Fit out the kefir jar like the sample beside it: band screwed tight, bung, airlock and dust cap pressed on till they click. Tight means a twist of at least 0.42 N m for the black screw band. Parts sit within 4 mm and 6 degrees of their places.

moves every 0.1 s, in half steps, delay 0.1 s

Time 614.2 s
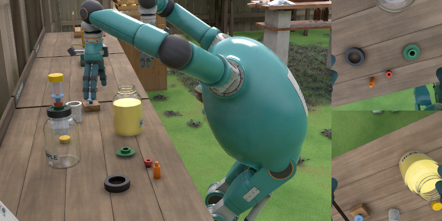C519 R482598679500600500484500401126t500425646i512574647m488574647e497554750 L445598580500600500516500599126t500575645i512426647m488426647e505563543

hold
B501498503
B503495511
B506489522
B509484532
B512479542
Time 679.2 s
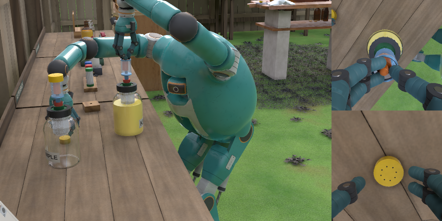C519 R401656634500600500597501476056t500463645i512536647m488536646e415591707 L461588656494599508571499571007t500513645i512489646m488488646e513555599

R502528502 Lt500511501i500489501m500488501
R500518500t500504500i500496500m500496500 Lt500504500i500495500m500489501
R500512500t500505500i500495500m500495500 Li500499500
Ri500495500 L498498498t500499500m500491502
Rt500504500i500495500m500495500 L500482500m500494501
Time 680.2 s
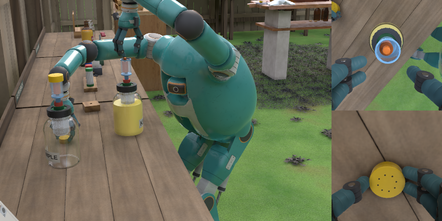C519 R401661634500600500597500476042t500469646i512527647m488528647e415595707 L466584650493600507568499573060t500539646i512463647m488461647e517553598

R515438496t500513497i500493498m500493498 L556538425497476496500t500528500i500472500m500475500e575522451
R527422491t500514496i500491497m500491497 L556538425497478496500t500522500i500480500m500481500e580522456
R544416488t500514496i500489497m500489497 L558538425497480496500t500513500i500485499m500485499e580526462
R561420484 L558542425499480496500t500507499e583530466
R567422481m500490498 L556540425499480496500e586530473
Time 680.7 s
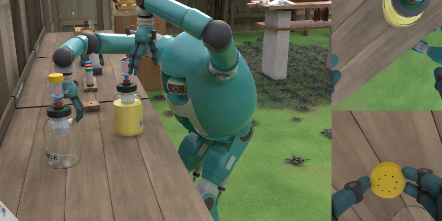C519 R409642632500600500597501476039t500471645i512527646m488528646e416586707 L482594630496600504551499586126t500573646i512428647m488429647e538559585

R569424479e525454481 L556538425497482496500e585528481
R571426483e526456483 L557540423497482496500
R572424489e526456487 L556538425496480497500
R569424499500498498500e523454495 L556538427496482497500
R568420507 L551534432497484496500
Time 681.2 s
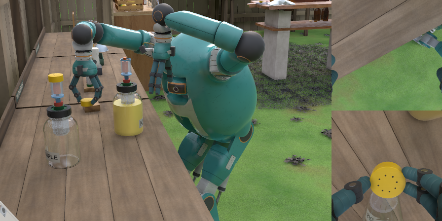C519 R428620628499600500597501476039t500471645i512527646m488528646e422573702 L498605609498600501535500594126t500576645i512426646m488426646e562567580

R564422518 L539526449499486496500
R561422528 L527518465498490498500
R556422538 L512510483
R553422545
R550424551e508454531
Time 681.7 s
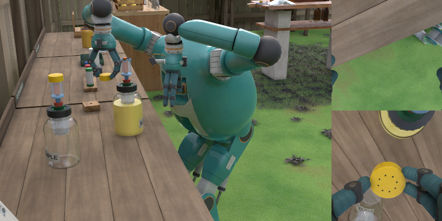C519 R445599635500600500597500476039t500471645i512527646m488528646e427561704 L505611598500600500526500597126t500576645i512426646m488426646e576571582

R549428555e510452532
R547430555
R542434550 L500500500
R531450538
R523466525
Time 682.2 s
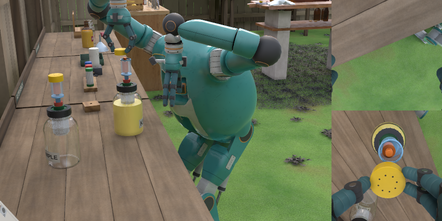C519 R457579649500600500597500476039t500471645i512527646m488528646e429549712 L505611599500600500526500596126t500576645i512426646m488426646e576571582

R512484514
hold
hold
hold
R501520508
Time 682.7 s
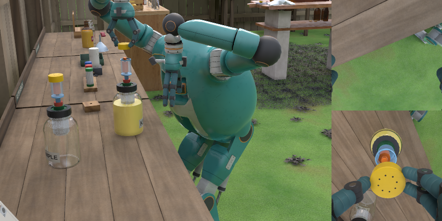C519 R460576652500600500597500476039t500471645i512527646m488528646e430547714 L505611598500600500526500596126t500576645i512426646m488426646e576571582

R502538516
R500540516e481510520
R500532512
R501526506
R500524502
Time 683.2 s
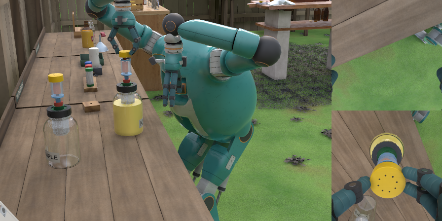C519 R460585655500600500597500476039t500471645i512527646m488528646e426549717 L505611599500600500526500596126t500576645i512426646m488426646e576571582

R498522500
R500518500t500510498i500492499m500492499
R500510500t500503500i500497500m500497500
R500502500500500502500t500499500i500501500m500501500
R498500500t500498500i500502500m500502500
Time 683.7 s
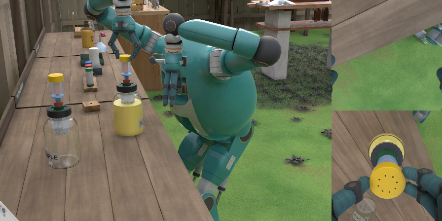C519 R460589655500600500597500476040t500471645i512527647m488528646e424552718 L505610599500600500526500596126t500576645i512426646m488426646e576571582

R498498500500500500500t500497500i500503500m500503500
R498486500t500497500i500504500m500504500
R500474500t500504500i500499500m500496500
R502476500i500499500
R500484500i500499500
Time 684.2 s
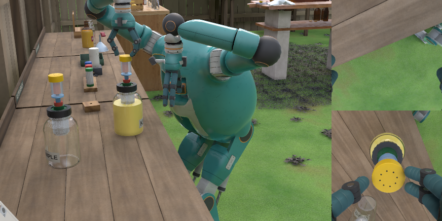C519 R460585655500600500597500476044t500470645i512530647m488530646e425551718 L505611598500600500526500596126t500576645i512426646m488426646e576571582

R498492500t500505500i500501500m500495500
Rt500505500m500495500
Rt500505500m500495500
Rt500505500m500495500
Rt500505500m500495500
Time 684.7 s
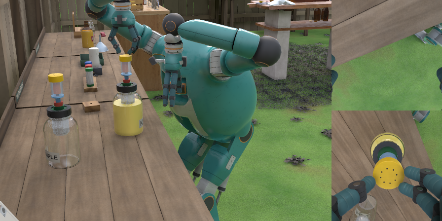C519 R460584655500600500597500476032t500477645i512531647m488522646e426550717 L505611598500600500526500596126t500576645i512426646m488426646e576571582

Rt500505500m500495500
Rt500505500m500495500
Rt500505500m500495500
Rt500505500m500495500
Rt500505500m500495500
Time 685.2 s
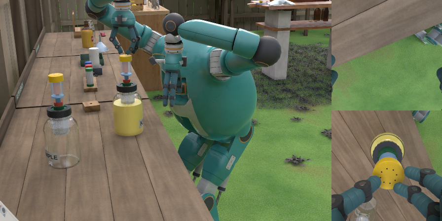C519 R460584655500600500597500476021t500485645i512531647m488515646e426550717 L505611598500600500526500596126t500576645i512426646m488426646e576571582

Rt500505500m500495500
Rt500505500m500495500
Rt500505500m500495500
Rt500505500m500495500
R500508500m500495500
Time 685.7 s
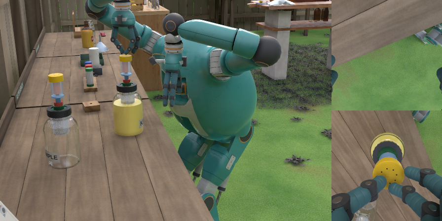C519 R460584655500600500597500476011t500492645i512531647m488508647e426550717 L505611598500600500526500596126t500576645i512426646m488426646e576571582

R500516500t500504498i500495499m500497498
R500522500t500501500i500497500m500498500
R500524500i500495500
R500532500i500496500
R500538498i500495500
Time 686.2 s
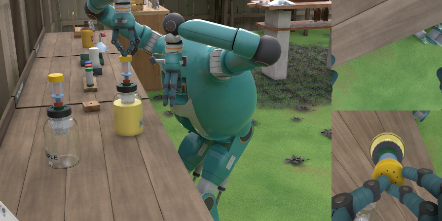C519 R460586655500600499597500476004t500495644i512527646m488505646e425551718 L505610599500600500526500596126t500576645i512426646m488426646e576571582

R500540498i500495500
Rt500501500i500498500m500499500e494510499
R496502497500500500500t500503499i500496499m500497499
L498500498
hold
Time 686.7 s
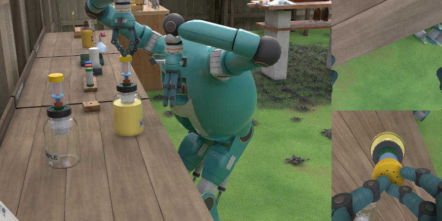C519 R459585655499600498597500476002t500495644i512524646m488505646e425550718 L505611598500600500526500596126t500576645i512426646m488426646e575572582

Rt500503499i500497500m500497499
Rt500504499m500496499
R498500500502500500500t500505498i500496499m500495498
R498496500504500501500t500501499i500499500m500498499
R500490500504498501500t500499500i500501500m500499499
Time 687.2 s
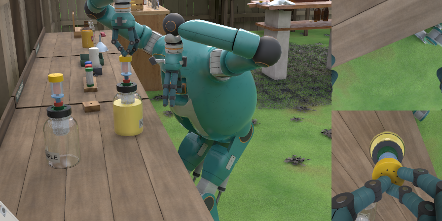C519 R459585655500600499597500476000t500497644i512521645m488505646e425550718 L505611598500600500526500596126t500576645i512426646m488426646e576571582

R504488503t500489502i500506501m500509501
R504490503t500476502i500511501m500523501
Rt500470501i500513501m500528501
R500502500t500476500m500523500
Rt500487499
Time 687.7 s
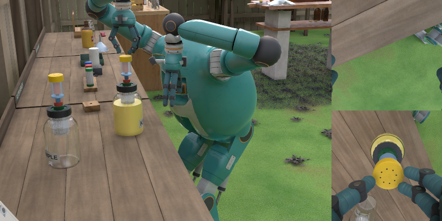C519 R460583656500600500597500476040t500472646i512532646m488526647e426550717 L505611598500600500526500596126t500576645i512426646m488426646e576571582

R500504500
R500504500
R500506500
R500516500
R500524500
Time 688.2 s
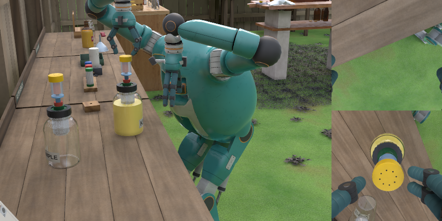C519 R460585656500600500597500477054t500464645i512535647m488535647e426550717 L505611598500600500526500596126t500576645i512426646m488426646e576571582

R498524500
R498518500t500505500i500495500m500495500
R500512500
R500506500t500505500i500495500m500495500
R500504500t500505500i500495500m500495500
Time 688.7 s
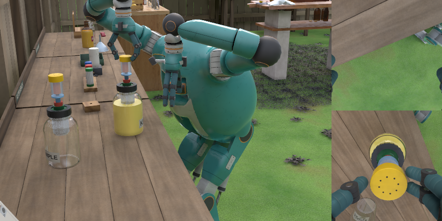C519 R460590656500600500597500476047t500467645i512531647m488532647e424552717 L505611598500600500526500596126t500576645i512426646m488426646e576571582

Rt500505500i500495500m500495500
Rt500505500i500495500m500500499
Rt500501500i500499500m500499500
Rm500498499
Rm500497500
Ri500498499
R500500500
R500494500
R500490500
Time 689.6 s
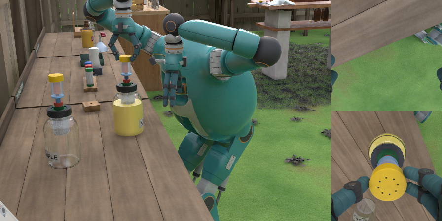C519 R460590656500600500597500476042t500470646i512529647m488530647e424553717 L505611598500600500526500596126t500576645i512426646m488426646e576571582

R500492500
hold
hold
R500496500i500499500m500499500
Rt500501500i500499500
Rt500499500i500501500m500501500
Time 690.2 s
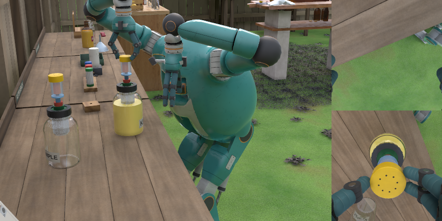C519 R460589656500600500597500476042t500470646i512529647m488530647e424552717 L505611598500600500526500596126t500576645i512426646m488426646e576571582

R500494500t500497500i500503500m500503500
R500480500t500496500i500504500m500504500
R498464502t500499500i500500499m500500499
R492460511t500494500i500506500m500506500
R484466526t500486500i500514500m500513500
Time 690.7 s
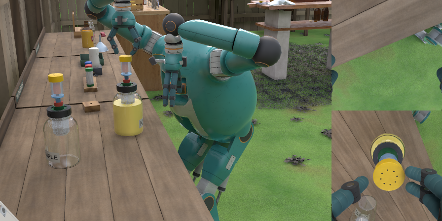C519 R460583656500600500597500477048t500467646i512531646m488532647e425551717 L505611598500600500526500596126t500576645i512426646m488426646e576571582

R467482550t500478500i500522500m500522500
R452496570t500474500i500526500m500526500e472496579
R443504581t500473500i500528500m500527500e473494597
R444506586t500477499i500523500m500518500e473506597
R445510584m500513499e474520591
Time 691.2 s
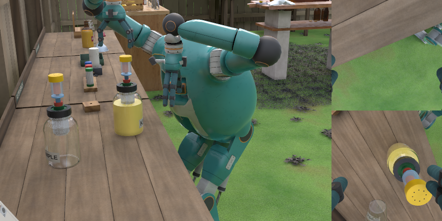C519 R448580673500600500597500476114t500434646i512565647m488565648e420549733 L505611598500600500526500596126t500576645i512426646m488426646e576571582

R443510583e478524588
R443514583t500499500e482530590
R445520582e489532587
R450532574e493534582
R457540563e498532574
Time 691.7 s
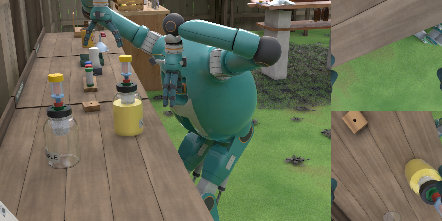C519 R433585696500600500597500477126t500425646i512575647m488574647e415556759 L505611598500600500526500596126t500576645i512426646m488426646e576571582

R473542539
R488536517
R497520504
R500506500
hold
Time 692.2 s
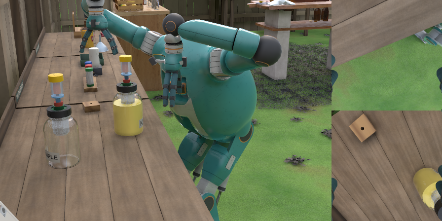C519 R428593703500600500597500477126t500425646i512574647m488574647e414562771 L505611598500600500526500596126t500576645i512426646m488426646e576571582

hold
hold
hold
hold
hold
